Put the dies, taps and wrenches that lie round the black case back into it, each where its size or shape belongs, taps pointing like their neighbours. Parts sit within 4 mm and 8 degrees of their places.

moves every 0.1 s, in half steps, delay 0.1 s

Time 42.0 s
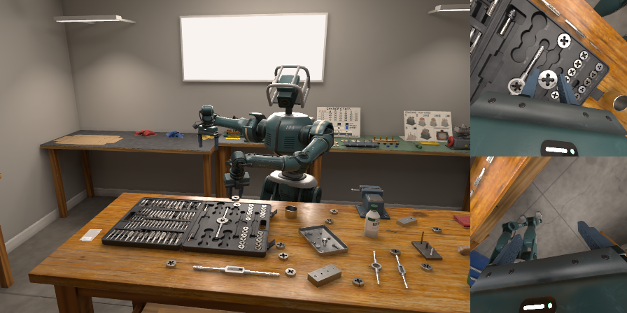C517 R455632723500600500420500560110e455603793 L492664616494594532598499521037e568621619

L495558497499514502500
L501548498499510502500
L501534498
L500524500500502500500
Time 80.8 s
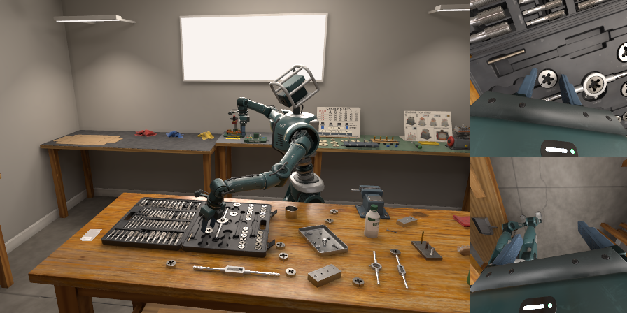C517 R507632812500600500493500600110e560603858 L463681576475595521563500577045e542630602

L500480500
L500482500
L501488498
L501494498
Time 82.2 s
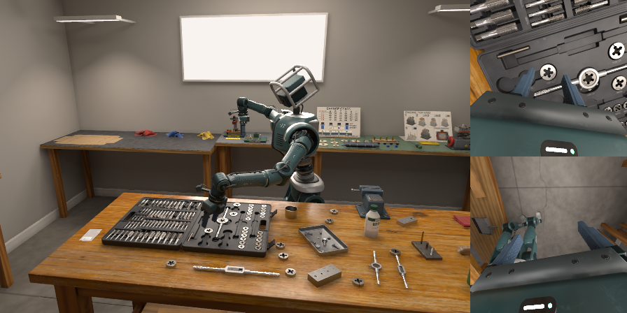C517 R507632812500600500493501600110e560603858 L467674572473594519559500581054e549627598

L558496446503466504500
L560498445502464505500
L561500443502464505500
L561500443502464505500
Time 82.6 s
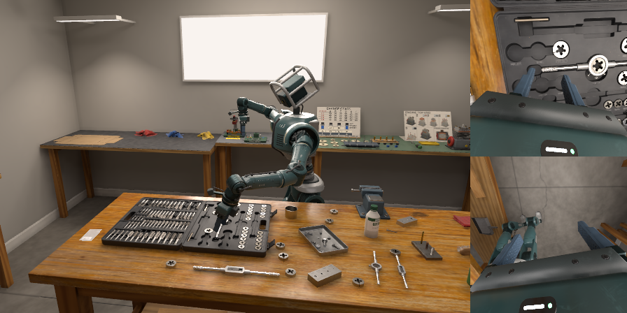C517 R507632812500600500493501600110e560604858 L478673562467593514540500592054e561625593

L561500443502462505500
L561500443502462505500
L561500443502464505500
L561498443500464504500
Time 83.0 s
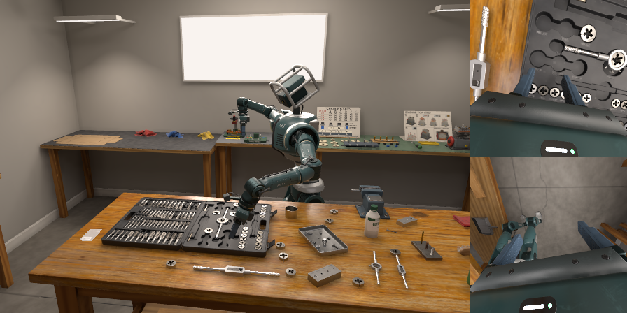C517 R507632812500600500493501600110e560603858 L494673549460591504509500600054e578613589

L561498443500464504500
L561498443500464504500
L561500443500464504500
L561500443499464506500
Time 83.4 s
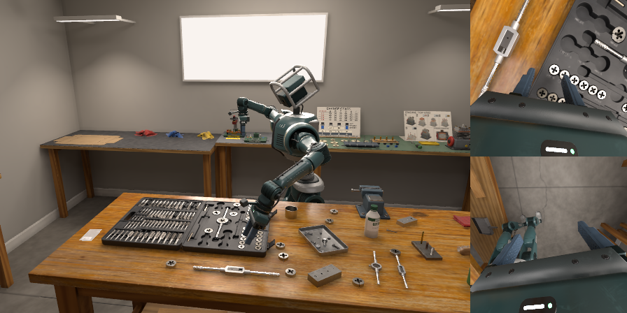C517 R507632812500600500493500600110e560603858 L505673538457590494485500599054e582600589

L562500441497462505500
L561500443498462504500
L560500445498464504500
L560500445497464505500
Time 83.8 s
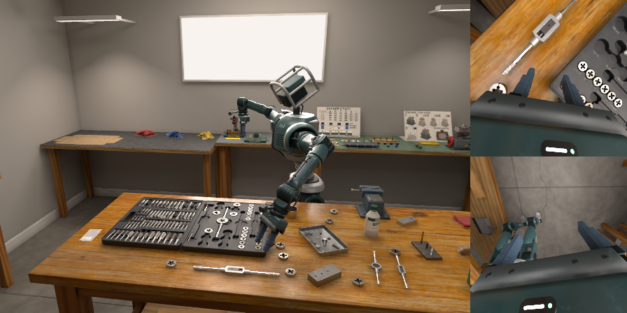C517 R507632812500600500493500600110e560603858 L519673526458588481458500591054e585594590

L560500447498466504500
L553502450496468503500
L549506455496470503500
L544506461496474503500
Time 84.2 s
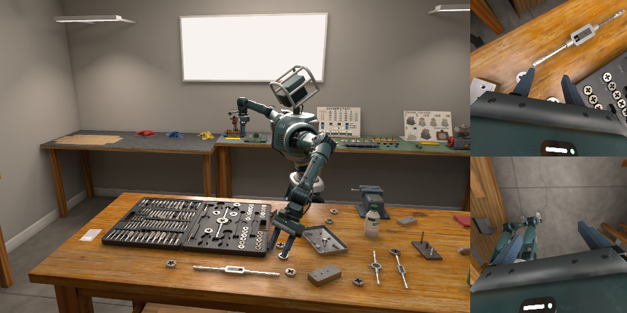C517 R507632812500600500493500600110e560603858 L531673514461587469437500577054e586593591

L536508467499478502500
L528512474499484502500
L521518479497488501500
L512520488498492499500
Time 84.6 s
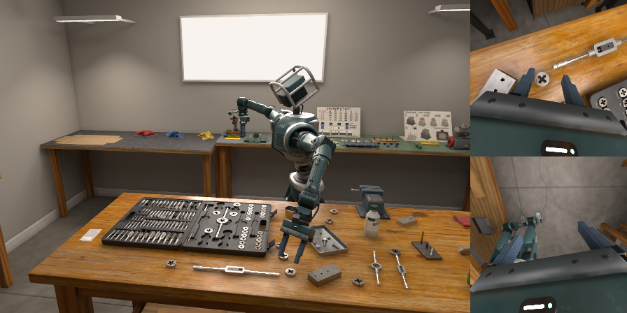C517 R507632812500600500493501600110e560603858 L540675507466585461425499566054e586595590

L504516495
L500508500
L500504500
hold
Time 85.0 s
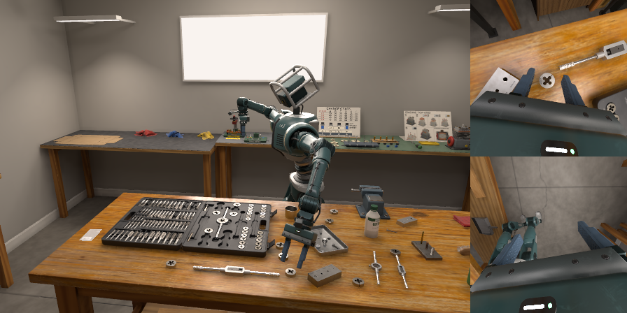C517 R507632812500600500493500600110e560603858 L541678505467585459422500563054e585598590

hold
hold
L501508503
L500516504
L499522506
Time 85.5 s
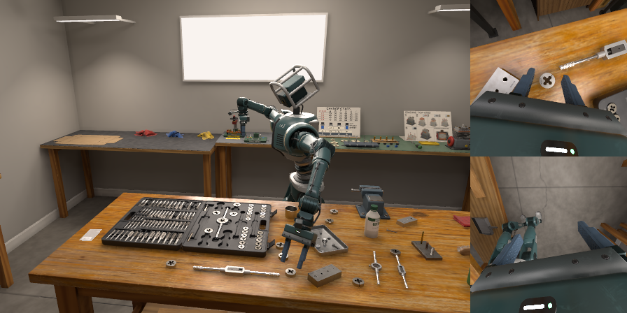C517 R507632812500600500493500600110e560603858 L541679505467585459422500563054e585598590

L500520504
L501518503
L499518502
L500520500
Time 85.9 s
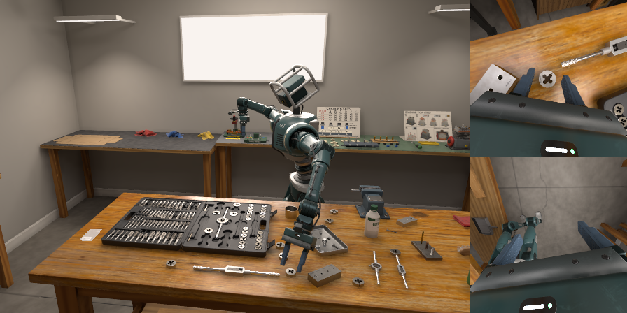C517 R507632812500600500493500600110e560603858 L541683506467585459422500563054e585600589

L500518500
L500510500
hold
hold
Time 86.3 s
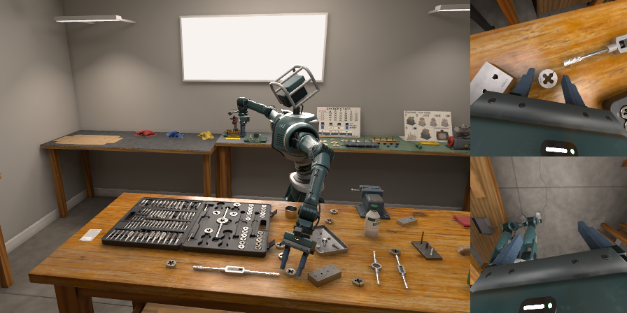C517 R507632812500600500493500600110e560603858 L541687507467585459422500563054e584602589

L500500500500500500475
hold
hold
hold
hold
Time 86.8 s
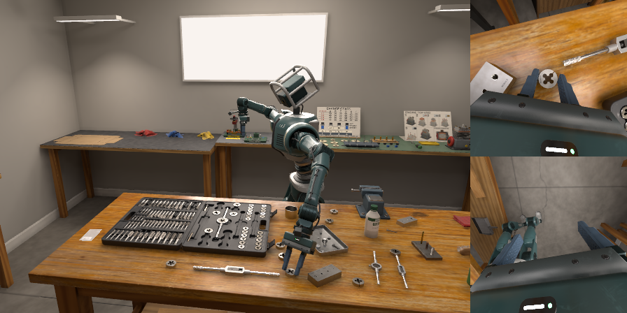C517 R507632812500600500493500600110e560603858 L541687507467585459422500563037e584602589

hold
hold
L500500500500500500490
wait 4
L500488500
L499474502
L494456508500504500500
L485446517500508500500
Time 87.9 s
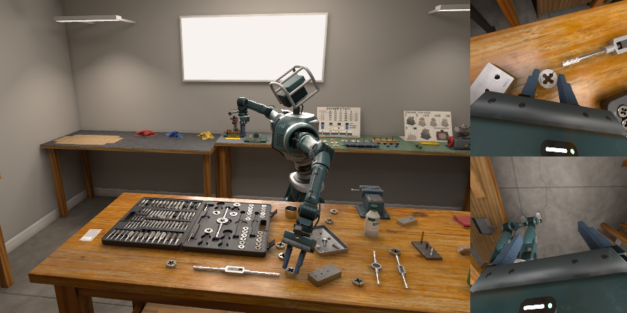C517 R507632812500600500493500600110e560603858 L541685507467585459422500563036e585600589

L465450539500518500500
L448462561500530500500
L435478573500536500500
L434490575500536500500
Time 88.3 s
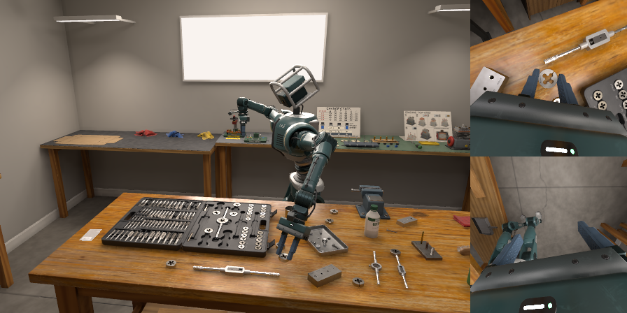C517 R507632812500600500493500600110e560603858 L534675515462585464432500573036e587590591

L433498576502536501500
L433500578502536501500
L431498577500536500500
L431498577500534500500
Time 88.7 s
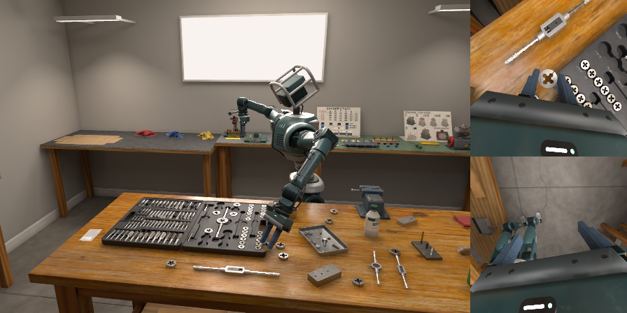C517 R507632812500600500493500600110e560603858 L519673531454585476454500589036e588587592

L433500578502534501500
L433502578502536501500
L433500576500536500500
L437500574500534500500e480516495
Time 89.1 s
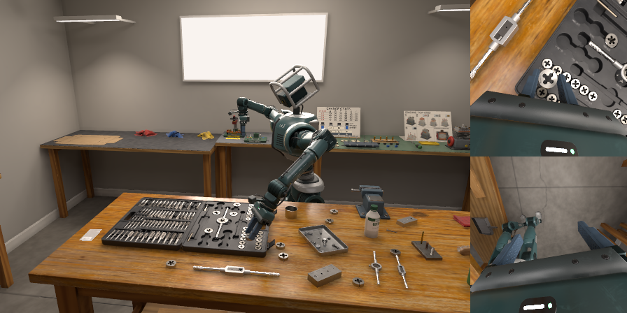C517 R507632812500600500493500600110e560603858 L504673548449585489479500598036e586589592

L442500567500530500500e481524493
L448502561500528500500e486534493
L454504553501524503500
L460506545502520501500
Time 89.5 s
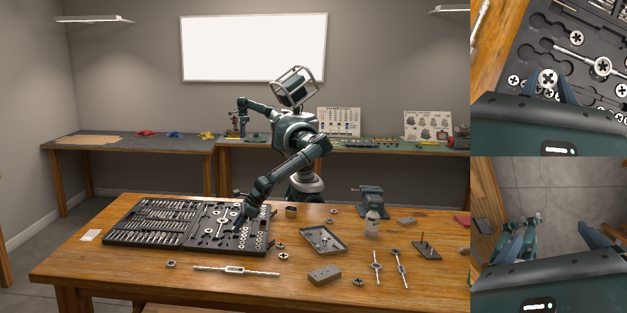C517 R507633812500600500493500600110e560603858 L492673563448586501502500600036e582594590

L467506535500516500500
L478510527500510500500
L487512518500506500500
L494512508
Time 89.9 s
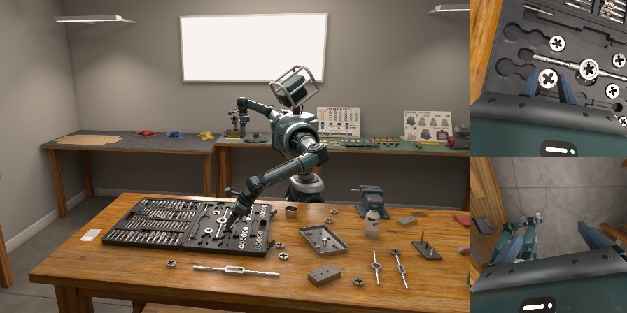C517 R507632812500600500493500600110e560603858 L485675571448585507514500599036e580603589

L497508501
hold
L500500500
hold
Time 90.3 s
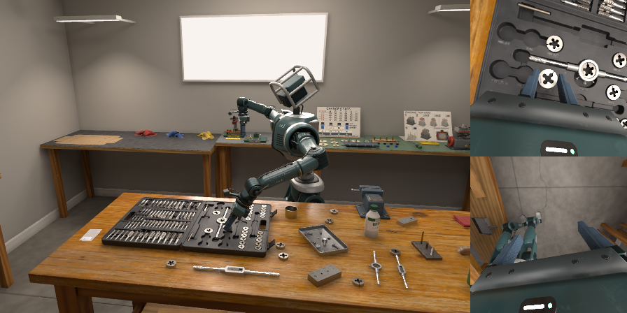C517 R507632812500600500493500600110e560603858 L484677572449585508515500599036e580607589

hold
L501510503
L501518503
L501520503
L500514500
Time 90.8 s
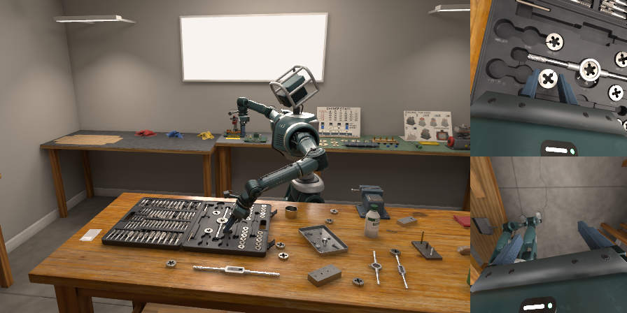C517 R507632812500600500493500600110e560603858 L484679572449585508515500599036e580608589

L500508500
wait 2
L500500500
L500502500500500500510
L500502500500500500509
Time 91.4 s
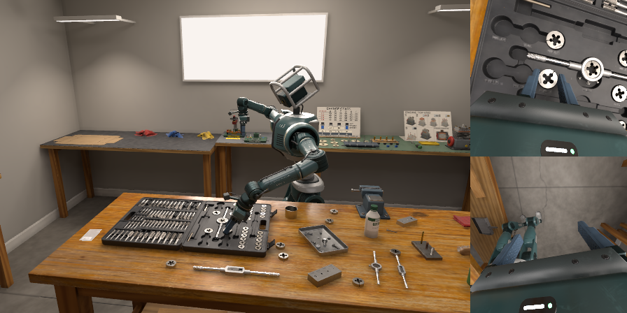C517 R507632812500600500493500600110e560603858 L484681572449585508515500599036e580610589

hold
hold
L500498500
L500486500
L500470500501498503500
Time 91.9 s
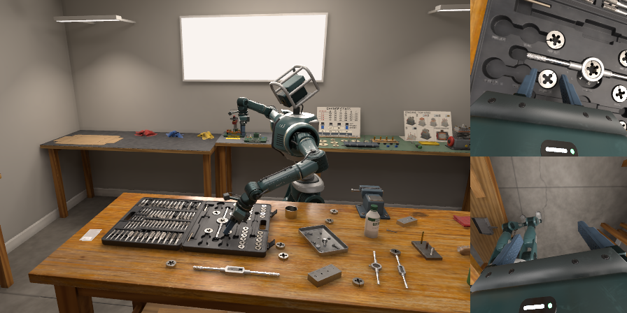C517 R507632812500600500493500600110e560603858 L484681572449585508515500599045e580610589

L500450500501492503500
L500430500501488503509
L500408500500484504500
L504398495501480507500
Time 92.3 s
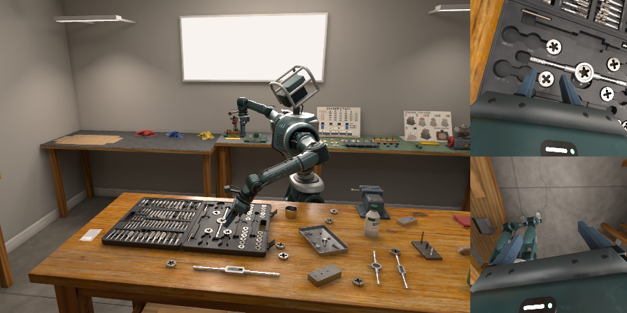C517 R507632812500600500493500600110e560603858 L484671572447585506510500599050e581599589

L524404483501478507500
L547420467501478507500
L569448451498478508500
L583474440498478508500
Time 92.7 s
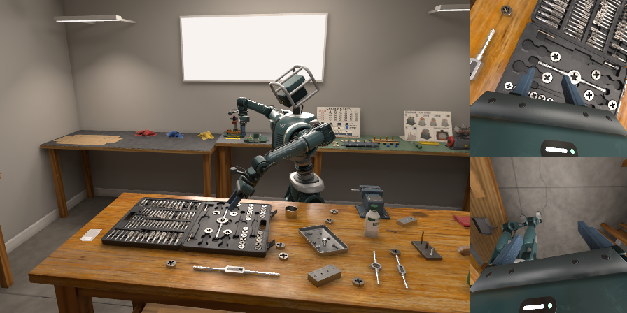C517 R507632812500600500493500600110e560603858 L489651569442582497494500600054e587580594

L588492434499478506500
L590500435499478506500
L590502435499478506500
L590502435499478506500
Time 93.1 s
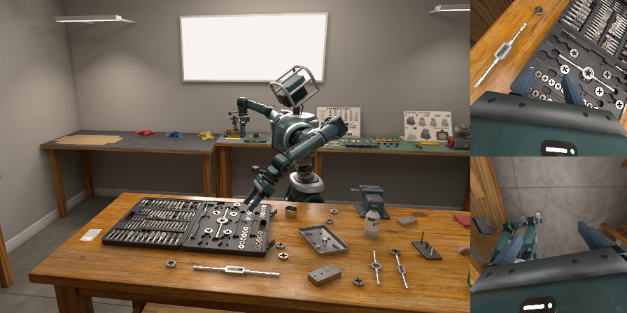C517 R507632812500600500493500600110e560603858 L507647555439578486478500597054e601576599

L590502435497478505500
L590502435497478505500
L593500434497476505500
L592500436497478505500
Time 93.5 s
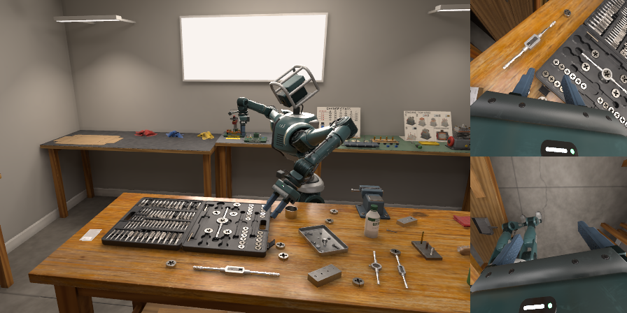C517 R507632812500600499493501600110e560604858 L530647539438574473460500592054e614578604

L590500435497478505500
L591502433496476505500e538532510
L590502435496476505500e533530510
L592502436495478506500
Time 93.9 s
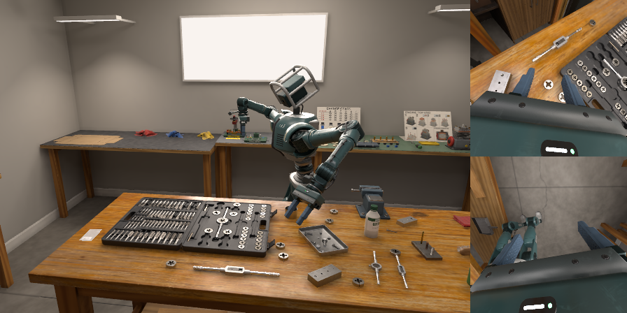C517 R507632812500600499493501600110e560603858 L550647525441571461445500583054e623585606

L592500436495478506500e526538506
L591500433496478505500e519540503
L591500433496476505500
L590502435496476505500
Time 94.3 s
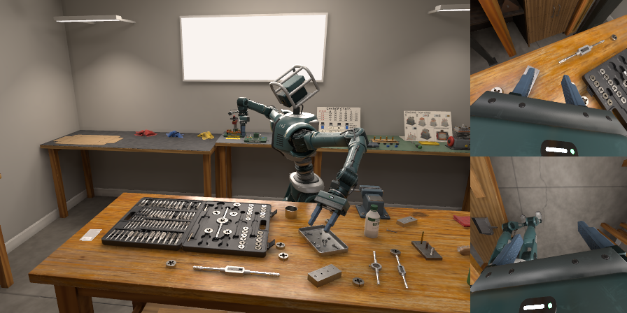C517 R507632812500600499493501600110e560604858 L567647513445567450433500574054e626591607

L590504435496478505500e501546494
L590510435494478504500e495552488
L583530440494476504500
L569554449494476504500
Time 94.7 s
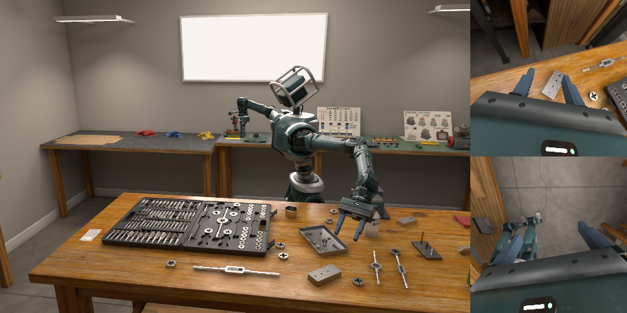C517 R507632812500600499493501600110e560604858 L587648499452563439421500562054e627601605

L540572468494478504500
L514580489495482502500
L503576499496484500500
L500568500496486500500
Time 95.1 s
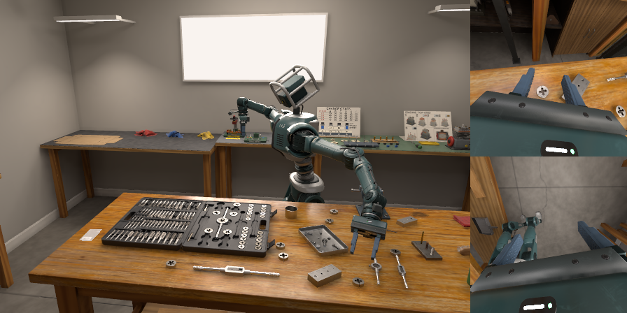C517 R507632812500600500493501600110e560604858 L597662492460559430413500549054e624612603

L500556500497490501500
L499544502499492502500
L499532502
L500522500500498500500
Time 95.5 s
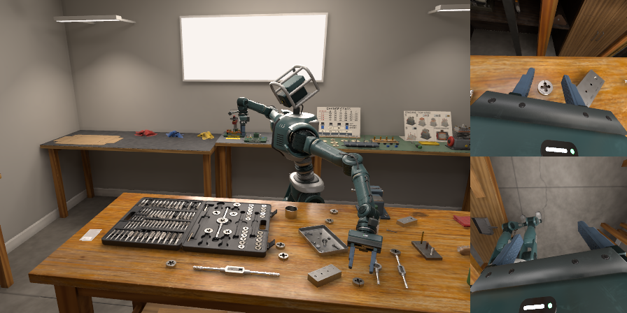C517 R507632812500600500493500600110e560604858 L597675492466557425409500541054e623619603

hold
L500504500
hold
hold
hold
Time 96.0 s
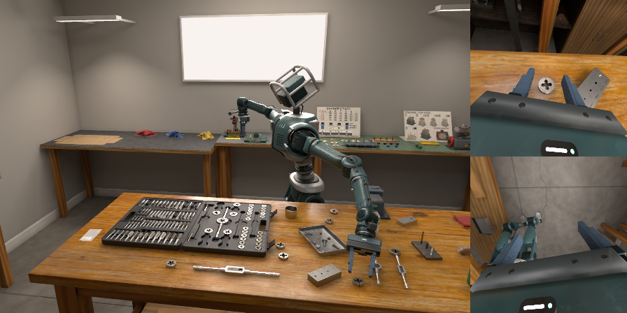C517 R507632812500600500493500600110e560604858 L597678492466557425409500541054e622621603

L498514504
L496526505
L498528504
L499522502
